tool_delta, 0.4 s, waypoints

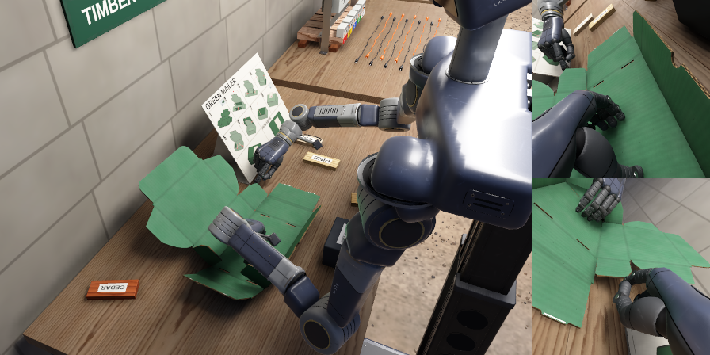R -17 895 1100, -37 92 -15, -56 -34 -76, 0, tips 33 78 94, 25 101 125, 6 40 64, -10 38 59, -22 38 54. L -40 901 791, 0 100 1, -34 0 -94, 64, tips 16 -5 124, 21 -85 125, 4 -84 125, -12 -86 122, -28 -88 109. Base. Camera 1767, -1 63 78, 100 1 0

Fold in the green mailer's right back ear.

R548534471512501525500t500500500i507513495m500500500r500500500l500500500 L501503514499500500485t499496500i499501500m500499500r500500500l500500501 B500500501
